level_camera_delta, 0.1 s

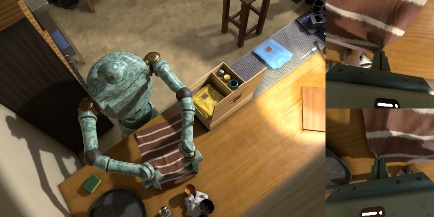R -265 1585 283, 15 97 -18, 81 -2 59, 3. L -42 1590 373, 19 91 -36, 89 0 46, 2. Base. Camera 1650, -13 89 44, 99 15 0

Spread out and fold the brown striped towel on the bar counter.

R498470507499502499502 L498470516501496501498 B500500500
